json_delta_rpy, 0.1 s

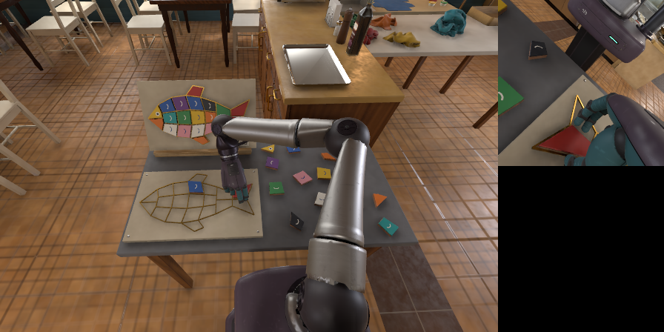R 429 158 35, 0 -4 -100, -98 -19 1, 41, tips 15 17 125, 24 75 126, 6 72 125, -10 42 57, -22 41 52. Base. Head -3 52. Camera 18 150 704, 62 -3 -79, -5 -100 0

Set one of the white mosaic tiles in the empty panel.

{"arm": {"position": {"x": -0.5, "y": -9.1, "z": 8.4}, "rotation": {"roll": 0.0, "pitch": 0.0, "yaw": -1.0}, "grip": 0.54, "thumb": {"thumb_x": 0.0, "thumb_y": -3.7, "thumb_z": 0.0}, "index": {"index_x": 0.0, "index_y": 4.7, "index_z": -0.9}, "middle": {"middle_x": 0.0, "middle_y": 5.3, "middle_z": 0.1}, "ring": {"ring_x": 0.0, "ring_y": -1.1, "ring_z": 3.8}, "little": {"little_x": 1.2, "little_y": -1.4, "little_z": 3.9}}}
